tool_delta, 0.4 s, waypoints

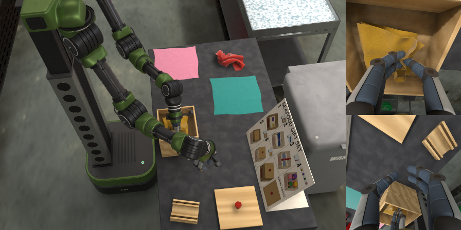R 49 1368 705, 0 100 0, -76 0 -65, 18, tips 0 -18 146, 12 17 147, -12 17 147. L -78 1430 926, 0 100 0, 9 0 -100, 0, tips 0 7 146, 12 -4 147, -12 -5 148. Base. Camera 1566, -5 81 58, 100 7 0

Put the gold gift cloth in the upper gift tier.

R500500500500500498501t500500500i500500500m500500500 L500500500500500500518t500511499i500487500m500488499 B499500500
